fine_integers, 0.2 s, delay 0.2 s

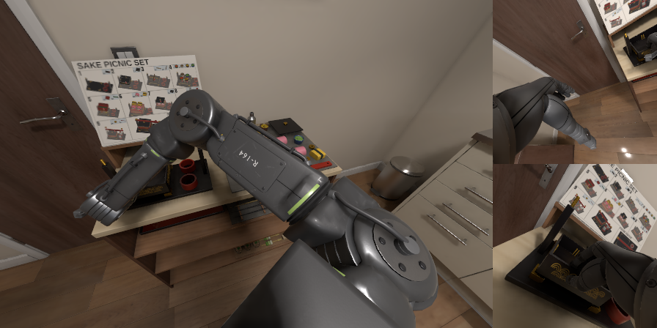R 622 -14 882, 34 -9 -94, 82 -47 34, 2, tips 13 31 104, 20 45 105, 5 46 104, -9 36 47, -18 35 43. L 429 343 1162, 0 0 -100, -100 0 0, 81, tips 13 10 103, 18 -89 104, 3 -90 105, -11 -90 102, -24 -88 86. Base. Head -42 43. Camera 115 -54 1331, 54 -50 -68, -67 -74 0
62245,-1439,88154,24660,14585,3723,198,1271,3113,10372,1970,4508,10492,483,4635,10408,-888,3576,4666,-1831,3465,4270,42854,34290,116218,22208,-22191,-11,8060,1268,1035,10330,1774,-8904,10425,335,-8953,10525,-1054,-9012,10210,-2365,-8788,8574,0,0,0,-7395,7438

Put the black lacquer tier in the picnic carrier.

62061,-1610,87865,24802,14276,3698,0,1397,4228,9987,1848,4016,10246,451,4154,10178,-861,3556,4679,-1765,3386,4339,42845,34282,116223,22210,-22194,-29,8060,1265,1034,10330,1775,-8904,10425,335,-8953,10525,-1056,-9012,10210,-2366,-8788,8574,10,9,-5,-7377,7441
